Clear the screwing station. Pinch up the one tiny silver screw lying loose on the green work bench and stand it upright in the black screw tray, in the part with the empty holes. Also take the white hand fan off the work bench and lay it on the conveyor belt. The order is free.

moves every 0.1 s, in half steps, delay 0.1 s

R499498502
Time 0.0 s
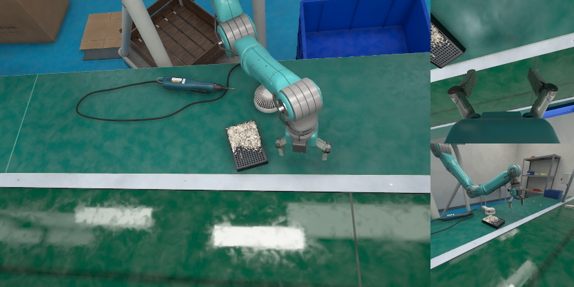C565 R524706329509599486597488477096

R498498512496500498500
R493496530492500498500
R489496555486498497500
R484498579479498496500
R480498600478496495500
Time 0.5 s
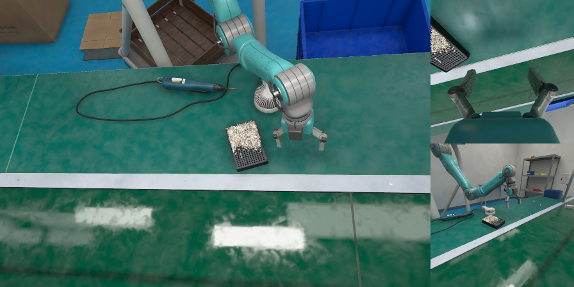C565 R522706340511596475597484480096

R479498613479496493500
R478498620481496493500
R478498621486494493476
R476498620490494497500
R476498620491494500500
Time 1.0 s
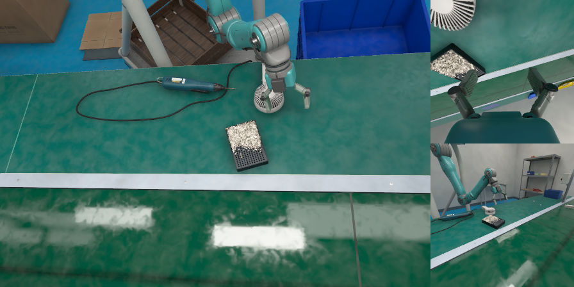C565 R516706371518590460596475488096

R477498623492494503500
R475498622494494508500
R475498622492494516500
R476500620489494521500
R475506613490496524500
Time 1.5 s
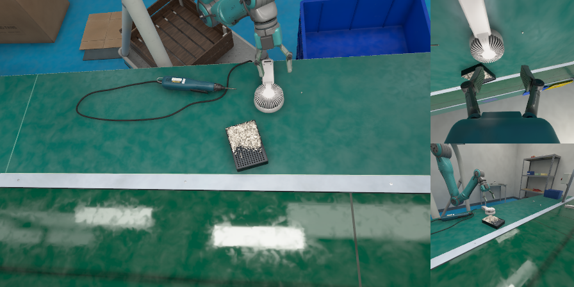C565 R509705404511587453599484495072

R476514602491496527500
R484526575495498522500
R492542537502500513500
R496542512
R498528504
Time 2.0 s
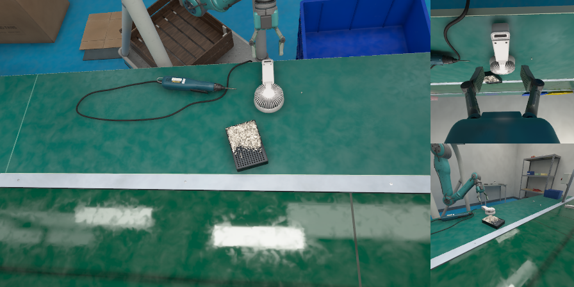C565 R506712420499586450600499497072

R499512502
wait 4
R497498501
hold
R497496501
hold
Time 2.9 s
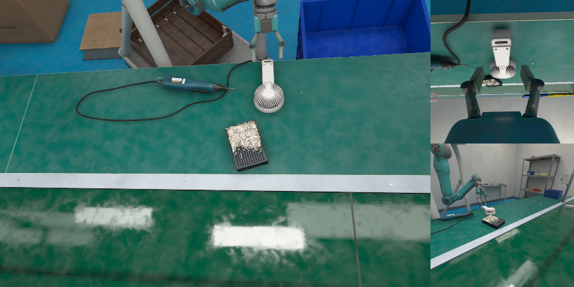C565 R506715420499587450600499497072

R499498502
hold
R499502502499500502488
R499512497
R499526493
R497538492
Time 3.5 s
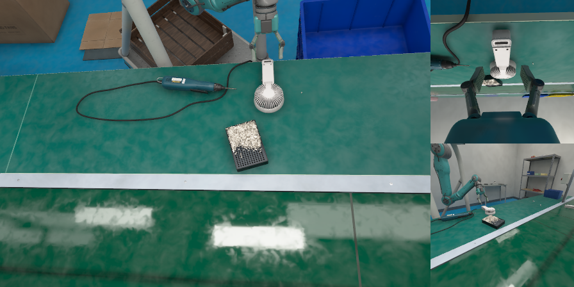C565 R506717419498586450600500497072

R497542489
R498540490
R498534490
R498528490
R499522493
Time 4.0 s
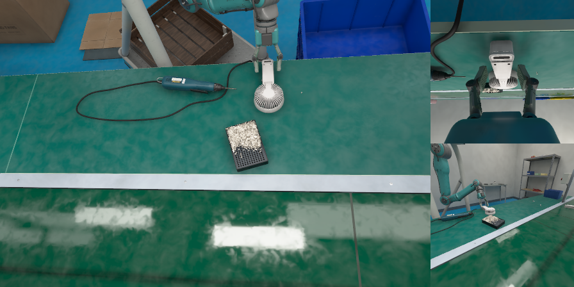C565 R506727417498586450600500497060

R499510497
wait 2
R499498502500500500460
R499498502500500500460
R497498501500500500460
hold
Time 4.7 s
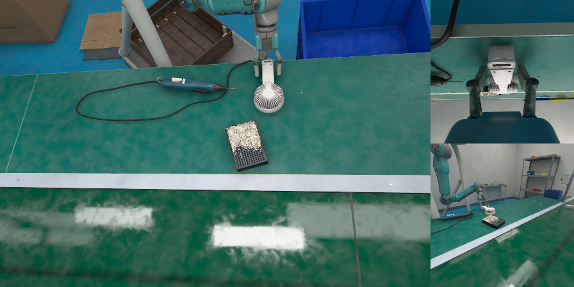C565 R505731416498587450600500497060

hold
R500498500500500500460
R500498500500500500460
hold
R499492502
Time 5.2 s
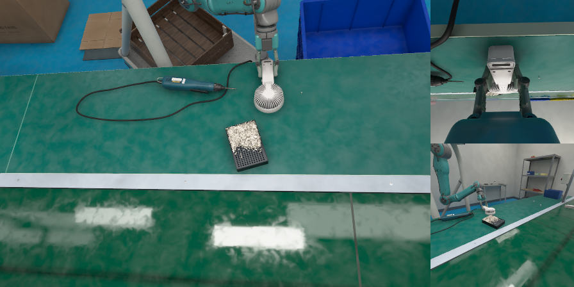C565 R505730416498587450600500497038

R499474502
R500458500
R500452500
R499456502
R499474502
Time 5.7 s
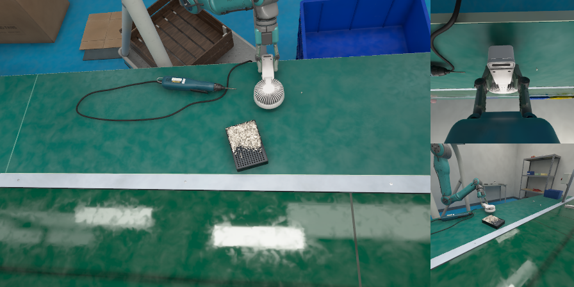C565 R506721416498587450600500497038

R497492501
hold
hold
R498484486498502499500
R496470469496504498500
R493454444496508498500
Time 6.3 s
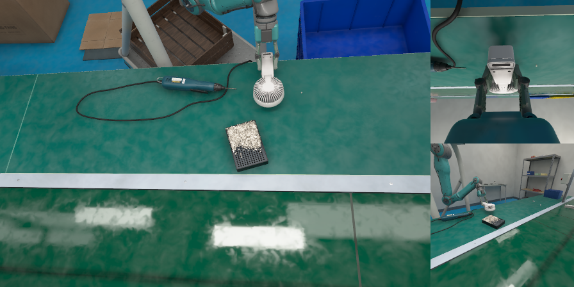C565 R505719413498586450600500496038

R490444425496512498500
R487444408496514498500
R487450399495514497500
R486460393496516500500
R486468389496516500500
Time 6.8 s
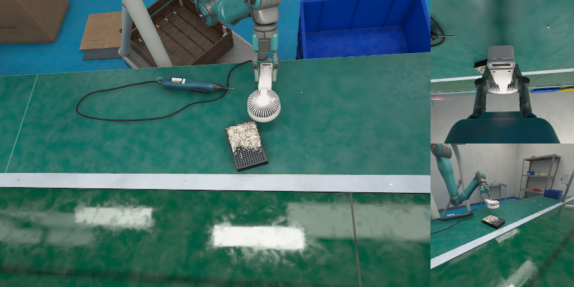C565 R503707393495586448599497486038

R485474386496516500500
R485480386496516500500
R485486386497518501500
R485492386497518501500
R486496384497516501500
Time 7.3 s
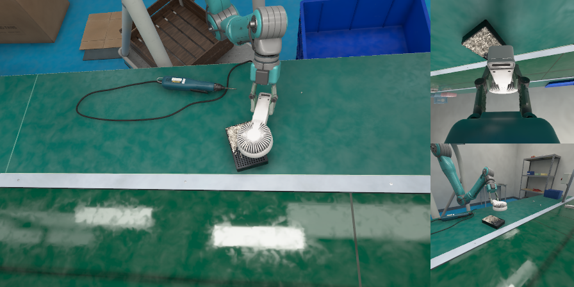C565 R498701358485585449595498468038

R486498384495516502500
R485502386496518500500
R487508387497518501500
R488514388497518501500
R488520388498518499500
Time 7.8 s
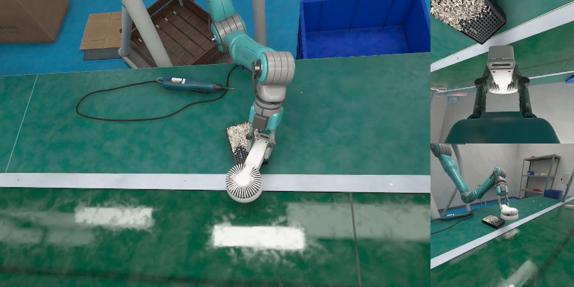C565 R495702329477584451589498455038

R487528390500518500500
R489534395500518500500
R493542404501518498500
R495550414504518497500
R497560437504514497500
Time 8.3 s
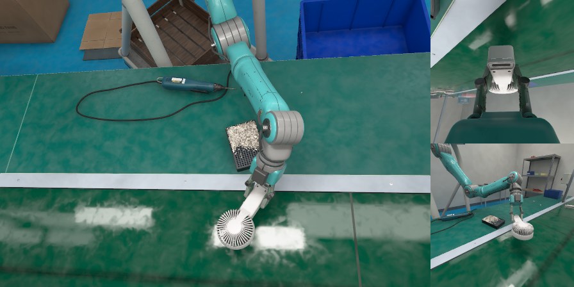C565 R491711299469585458579499439038

R499568459501508498500
R501564480501504498500
R502552496
R503540504
R502528505499500502520
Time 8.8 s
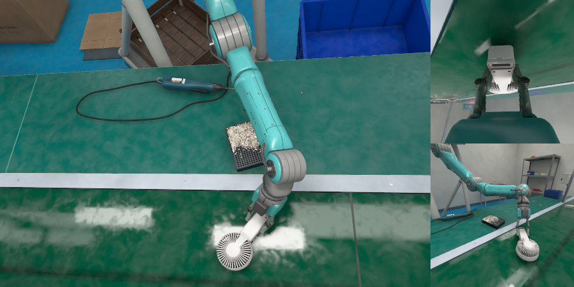C565 R491728289467587463574500433038

R501512503
hold
hold
hold
hold
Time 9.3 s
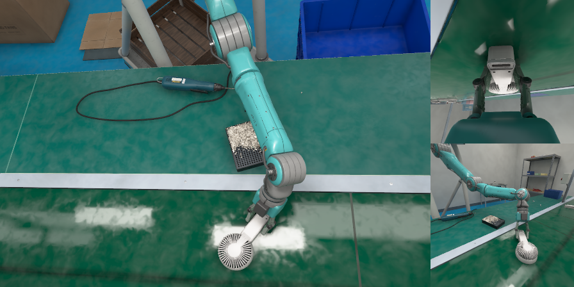C565 R491731289466587463574500433058

hold
hold
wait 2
R500496504
hold
hold
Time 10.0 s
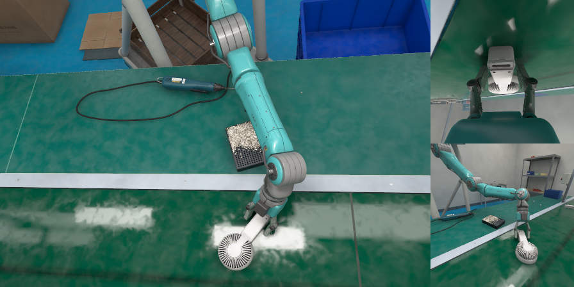C565 R491731289466586463574500433058

R499478502
R499456502
R500432504499500497500
R503420511498502495500
R515434537497514480500
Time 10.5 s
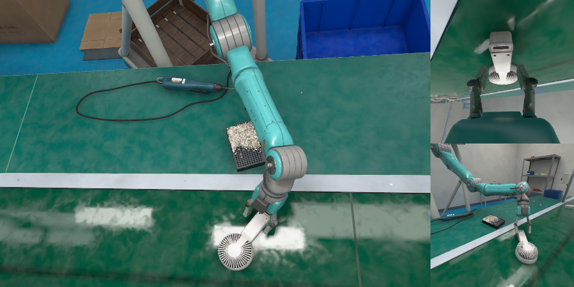C565 R491718290468587462574498433058

R527458566495526461460
R533482585494534452460
R534496590493538449460
R538502596495540450500
R540504602496540451500
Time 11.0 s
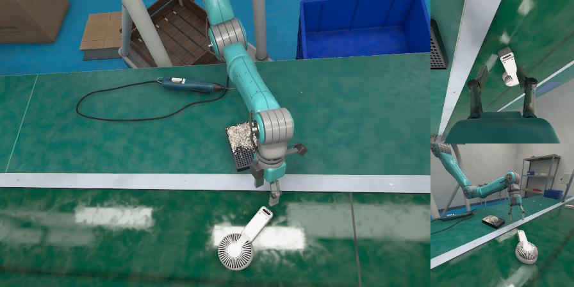C565 R500713311494592462543468416050

R543504608499544454466
R545504613502548456500
R546504616505550460500
R546506619508550463500
R547506622509550466500
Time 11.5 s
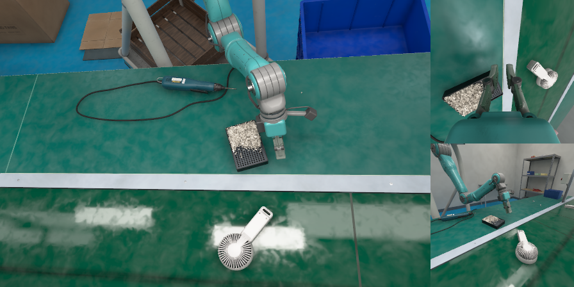C565 R511714338512591460494461408016

R546504621511550470500
R546504621514550473500
R546504621515550476500
R546506623519548476500
R546508621522544475500
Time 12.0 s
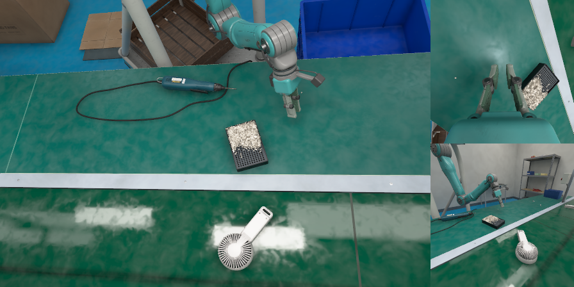C565 R524715374518591464440481422016

R542514610521540477500
R535526593519534481500
R521542558511520488500
R509550525505508494500
R503540508
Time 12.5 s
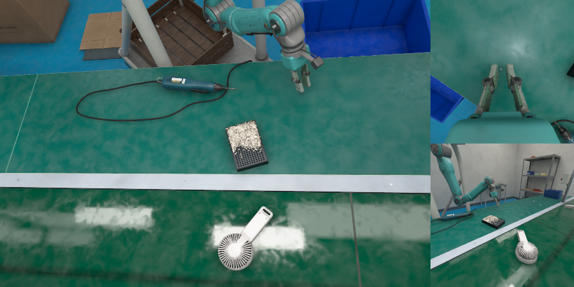C565 R532722394522593470422498438016

R499524502
R497510501
hold
hold
R499498502
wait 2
R500500500
R500504500
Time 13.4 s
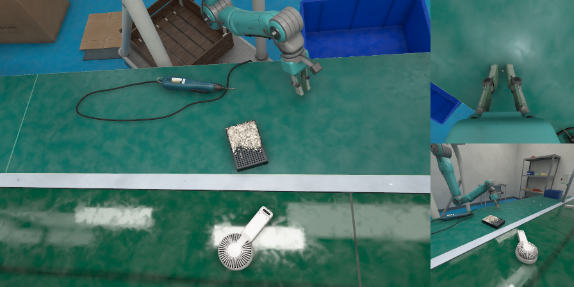C565 R532727394523593470422500438016

R500506500
R500506500
R500506500
R500506500
R499506502
